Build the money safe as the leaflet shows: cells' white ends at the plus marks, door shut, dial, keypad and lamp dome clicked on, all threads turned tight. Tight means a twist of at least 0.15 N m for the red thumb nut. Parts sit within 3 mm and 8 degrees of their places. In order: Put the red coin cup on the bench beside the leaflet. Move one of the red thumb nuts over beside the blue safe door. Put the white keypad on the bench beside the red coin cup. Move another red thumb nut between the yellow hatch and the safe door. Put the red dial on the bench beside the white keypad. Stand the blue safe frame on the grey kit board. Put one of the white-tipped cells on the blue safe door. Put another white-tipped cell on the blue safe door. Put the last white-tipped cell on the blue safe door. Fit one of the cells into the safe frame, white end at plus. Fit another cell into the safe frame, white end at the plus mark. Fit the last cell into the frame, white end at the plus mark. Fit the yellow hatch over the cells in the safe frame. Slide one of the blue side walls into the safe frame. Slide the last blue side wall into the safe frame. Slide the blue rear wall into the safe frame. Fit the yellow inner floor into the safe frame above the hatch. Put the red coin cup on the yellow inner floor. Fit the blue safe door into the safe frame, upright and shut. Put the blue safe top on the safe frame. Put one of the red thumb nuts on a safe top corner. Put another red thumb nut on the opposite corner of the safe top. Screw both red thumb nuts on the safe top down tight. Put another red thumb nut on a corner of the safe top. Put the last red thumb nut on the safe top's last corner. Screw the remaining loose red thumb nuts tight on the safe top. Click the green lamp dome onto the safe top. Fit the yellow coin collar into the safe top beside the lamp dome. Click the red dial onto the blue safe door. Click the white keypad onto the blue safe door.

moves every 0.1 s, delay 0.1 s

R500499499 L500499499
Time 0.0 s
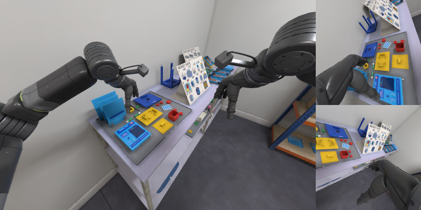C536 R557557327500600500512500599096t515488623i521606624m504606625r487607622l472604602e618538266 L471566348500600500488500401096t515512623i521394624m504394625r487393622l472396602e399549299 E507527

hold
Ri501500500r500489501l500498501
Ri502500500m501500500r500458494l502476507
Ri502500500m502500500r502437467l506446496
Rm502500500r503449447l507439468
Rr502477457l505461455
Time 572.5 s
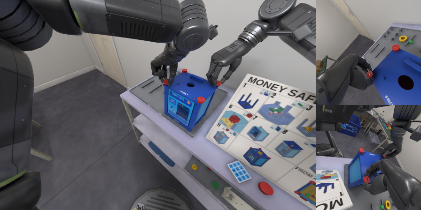C546 R558562338502600499401502488018t515531624i523564625m506563625r490540564l479540558e602535278 L507563344501600499545498411016t516468624i523437625m506437625r490460564l479461558e444500299 E512538

R498498498502562500500t503523491i499489496m499490496r500500497 L498498499501562499500t503467485i498516494m500517492r500500497l501500497e440520505
R498498499502560501500t504531486i498484494m499486494r500500497l500500498 L498498499501560499500t502469486
R498498499502557501500t505533485i497484494m499485493l500500498e515477470 L499498499501557499500t502471487i497514495m500515493r500500497
R498497499502553500500r500500497l500500498 L499498499501554498500t501474489i498512496m499513494r500500497l500500498
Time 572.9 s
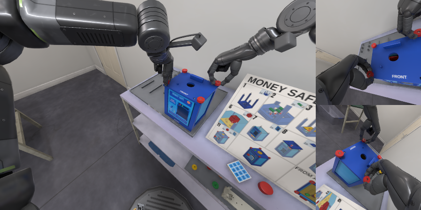C546 R558562338502600498423503563015t514533624i524562624m505562624r491540561l479540555e616531263 L507563344500600498467499405015t516467624i524438624m507437625r490460561l479461555e424506301 E512538

R498497499502552500500t505530487m500486494l500501498 L499498499501552498500t501477491i498510497m499512495l500500498
R498498500501551500500t504528488i498486495m501488495r499501497l500501498e489470495 L499498499501551499500t500483494i499507498m499509497r500499497l500499498
R499498500501551499500t504524490i499488496m501490496l500501498 L500498499501551499500t499487496i499506498m500508497
R499498500501552499500t504522492i499489497m501491496l500501498 L500499499501552499500l500499499
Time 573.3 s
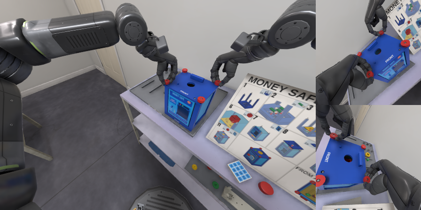C546 R558562338501600498481502598015t514533624i523563624m505563624r490541558l479541553e616521257 L507563344501600499414500448016t516468624i524437625m506437625r490459558l479460552e413520305 E512538

R499498500502553499500t504520493i498490497m500491496r500501499e467471516 L500499500501553499500t499485495r499499499l500499499
R499498500501557498500t503518494i498491497m500492497 L500499499501557499500t500483494i499507498m500509496
R500498499501560498500t503515496i498492498m500494498r500502499e450474526 L500499499501560499500t501480493i499508498m500510496r500499499l500499499
R500498499501564498500e443478529 L500499499501564499500t501479492i498509497m500511495r500498499
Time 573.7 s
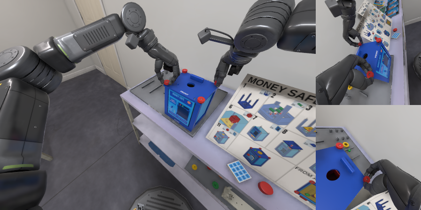C546 R558562339501600499551501586016t514532624i524563625m506563625r490541556l478542551e605510262 L507563344501600499402501518016t515468624i524438625m506437625r490458556l478459551e418533312 E512538

R500498499501563498500t503512496i499494498m500495498e442484528 L500499498501563500500t500482494i498508498m500510496r500499499
R500498499500544498500t501505498i499497499m500498499r500499500 L500498498501544500500t500493498i499503499m500504499r499500500
R500498498500520499500t500500499i500500499m500501500 L500498498501520501500t500501500i501500500m499500500r500501501l500500501
Rt500499500i500501500m500501500 Lt500501500i501499500m500499500
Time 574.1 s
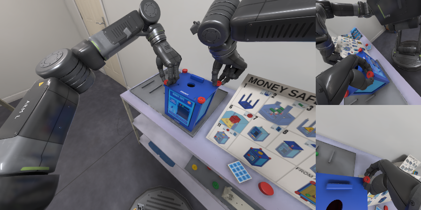C546 R558562338502600499594499534018t514531624i524563625m506563625r490542556l478542551e586503271 L507563344503600499436503577017t515469624i523437625m507436625r490458556l478458551e438536316 E512538

Rt500499500i500502500m500502500 Lt500502500i500498500m500498500
Rt500498500i500502500m500502500 L500498498500500501500t500502500i500497500m500497500
Ri500502500m500502500 Li500498500
Rm500501500 Li500500499m500499500
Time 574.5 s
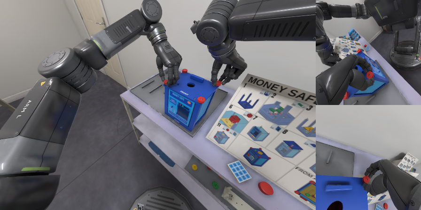C546 R558562338502600499595499532022t514529624i524566625m506566625r490542556l478542551e585503272 L507563344501600499437502578023t515472624i524435625m506434625r490458557l478458552e440536317 E512538

R500499500500498500500t500499500r500500501l500500501 L500500499500498500500i500501500
R500499500500478500500t501498500i500499500r500500503l500499501 L500499499500478500500
R500498499499455500500i499500500r500499504l501498505e537503479 L499499499500454501500e452497493
R500497497499440501500m500501500r500499507l500499503 L498498499500440501500
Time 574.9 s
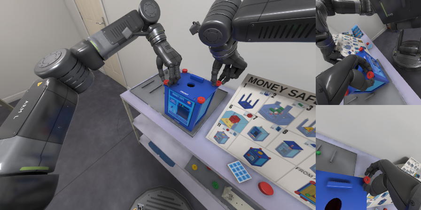C546 R558562339502600499588499548024t514527624i524567625m506566625r490541558l478541552e587503270 L507563344501600499425501566023t515472624i524435625m506433625r490458557l478458552e437536316 E512538

R500497497499437501500l501498504e552518472 L499498498499437500500t500501500i500499500r500501502l500501501e446485482
R501499498500440501500r500500504l501498503 L500498498499440499500
R501499500500444501500r500500502 L501499499500443499500l500500501e470470479
R500499500500447501500r500500502l500500502 L501499499500447499500r500500502l501500502
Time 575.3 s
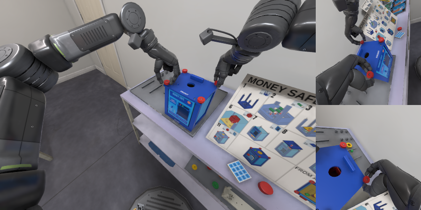C546 R558562339502600498525501597026t515527624i523567625m506567625r490540564l479539557e606509261 L507563344500600499400500490024t515473624i524434625m506433625r490459558l478459553e417531311 E512538

R500499500500448501500e525529491 L500498499500448500500i500499500r500502503e494461481
R500499499500449501500e519534500 L499498499500449500500r500502503l501502503
R500498499499449501500l500500501e512539510 L500498499500449500500r500501503l501502503
R501499499499447501500 L500499499499447500500r500500502l500501503
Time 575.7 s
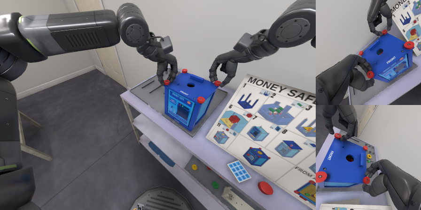C546 R557562339503600499457502590026t515527624i523567625m506567625r490540566l479539559e616521257 L507563344501600499430500429025t515473624i524433625m506433625r490461562l479460555e413517304 E512538

R501500500499445501500 L500499499499445500500r500500502l500501502e539464490
R500499500499441501500 L500499499499441501500r500500502l500500502
R499499499499438501500 L500498499500437501500
R499500499499436501500 L500499499500436501500r500499501e565482495
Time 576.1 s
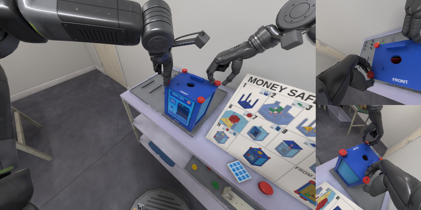C546 R558562339502600499407503537026t515527624i523567625m506567625r490540566l479539559e615533265 L507563344502600498497499400025t515473624i524433625m506433625r490461564l479461558e426503299 E512538

R498501499499442501500 L499500499500442501500r500499501l500500501
R498500499499463500500 L499500498499463501500
R498499499500485499500
L499499497499497500500
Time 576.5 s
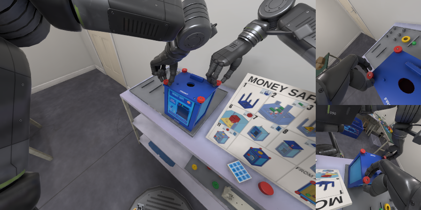C546 R557562338501600499403500474026t515527624i523567625m506567625r490540566l479539559e601536279 L507563344501600499557499418025t515473624i524433625m506433625r490460566l478461559e446498297 E512538

hold
L500499499500500500500
hold
Rt500503500i500497500m500497500 Lt500497500i500503500m500504500
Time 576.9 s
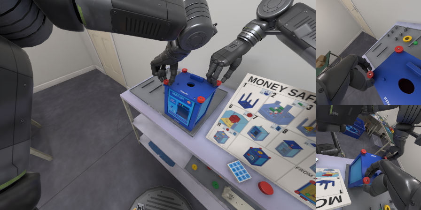C546 R557562338502600499404501473026t515526624i523567625m506567625r490540566l479539559e600536280 L507563344502600499558499419025t515473624i524433625m506433625r490460566l478461559e447498298 E512538

R499498499500501500500i500496500m500496500 Lt500495500i500504500m500505500
R498498499t500503500m500496500 L498499498500501500500
R498498499500502500500t501501500i500501500m501500500 L498499498500502500500t500495499i499501500m500502499
R498499499500508500500t502513497i499496499m500495498r500500498l500501499e506496494 L498499499500509500500t502480493i498508497m499509495r500499498l501499498
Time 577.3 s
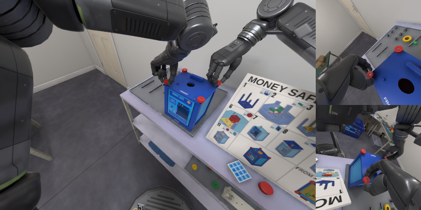C546 R557562338502600499403501474021t515528624i523564625m506564625r490540566l479539559e600536279 L507563343501600499558499418019t515471625i524436625m506436626r490460566l478461559e447498298 E512538

R499499499500529499500t503525491i499490496m499490495r500500497l501500497 L499499499500529500500t503470487i497514495m499515492r500500497
R499498498501549499500t504533486i498485494m499486493l501500497 L498499499501549499500t502476491i498511497m500512495l501499497e453506502
R498498498502561500500t505534484i498484494m499486493r500500497l501501497 L498499499501560499500t501477491i499511497m500512495r500500497
R498497498502561500500t506535483i497483494m499485493r500500497l501500497e532487461 L498498499501561499500t501475490i499512496m500513495r500500497l500500498
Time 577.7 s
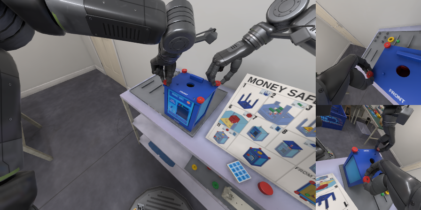C546 R558562339503600498402503518015t514532623i523563624m506562624r490540563l479539557e608535273 L507563343501600499517499401016t517468624i523437625m506437625r490460563l479460557e437499298 E512538

R498497499502558500500r500500497l500500498e520477466 L499499499501558499500t501474489i498513495m499514494r500500497l500500498
R497497499502555500500t506533484r500500497l500500498 L499499499501556498500r500500497l500500498
R497498499502553500500t505531486i499483494m501487494r500500497l500500498e501471482 L499499499501553498500t500476490i498511496m499513494l500499498
R498498500502553500500t505528488i499485495m501489495l500501498 L499498500501553499500t500482493i499508497m500510495r500499497l500499498e477550517
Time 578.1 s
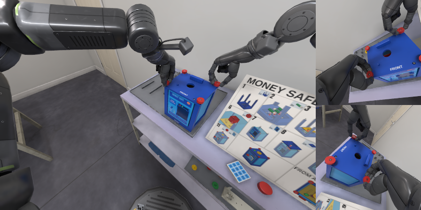C546 R558563339502600498442503581015t514532623i522563625m504561624r491540560l479539554e617529260 L507564344501600499443500418015t516468624i523438625m505437625r490460559l479460554e418510302 E512538

R498498500502553500500t505525489i499487495m501490495r500501498 L499498500501553499500t500486495i500506498m500508496l500499498
R498498500501552499500t505523491i498489496m500491496l500501499 L499499500501552499500t500487496i500504499m501507497l500499498
R498498499501552499500t505520493i499490497m500492497l500501499e470470514 L499498499501552499500t500484495i500505498m500508497r499499499
R498498499501556499500i499491497r499501499 L499499499501555499500t500479492i499508497m500510496
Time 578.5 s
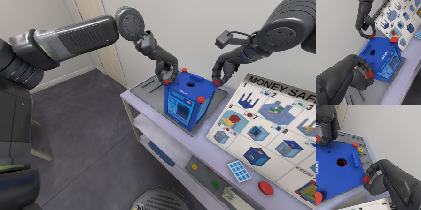C546 R558562338501600498508502600016t513532623i523563624m506562624r491541557l479541552e613517258 L507563344501600499404501473017t515469624i523438625m506437625r491459557l478459552e412526307 E512538

R498498500501559499500l500501499e453472525 L500499499501559499500t501475491i498510497m499512495r499498499
R498498500501562498500t504519493r499501499 L500499499501563499500t502472488i498511496m500514493
R499498500501565498500t505521492i498490496r500501499e440481529 L500498499501565500500t502471487i498513495m500515493
R499498499501552498500t502511497i499495498m500495498 L501498498501553500500t501485495i499506498m500508497
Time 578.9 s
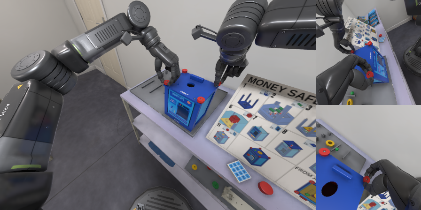C546 R558563339501600499577500564016t514532623i524563625m506562624r490542556l478542551e597507266 L507563344502600499414502550015t515468623i523438624m506437625r490457556l478458551e425536315 E512538

R499497499501530499500t500500501i500500501m500499500r500500501 L501498497501530500500t500501500i500499500m499500500r500501500
Rt500499500i500501500m500501500r500499501 Lt500501500m499499500
Rt501499500i500501500m500501500 Lt499501500i500498500m500498500
Rt501498499i500502499m500502499 Lt499500500i500498500m500498500
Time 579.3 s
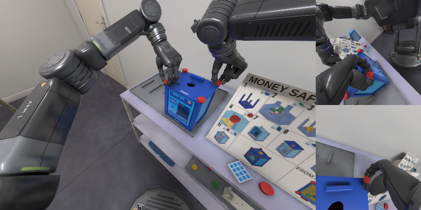C546 R557562338501600500595499532020t513530624i524564625m506564625r490541557l478542551e585504271 L507563343503600499437502578020t516471624i523437624m506436625r490458556l478458551e439537317 E512538

Ri500501500 L499499499500500501500i500499500
R500499499499487500500i500501500 L499499500500487501500t500499499e489497499
R500498499499464500500 L500499499500464501500i500501500
R500498498499445500500i500499500e545507475 L499498499500445501500e445494489
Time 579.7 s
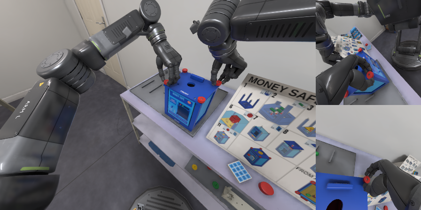C546 R557562338501600499591499542023t514528623i524566625m506566624r490541557l478542551e586504271 L507563344501600499429501571021t515471624i523436624m506435625r490458556l478458551e438537316 E512538

R500498498499437501500i500498500 L499498498499437500500
R500498498499439501500e549522474 L500498499499438500500
R501499499500443501500i500499500m500499500e528516485 L500499499499442499500e465475480
R500499499500446501500e535528483 L500499499500445500500
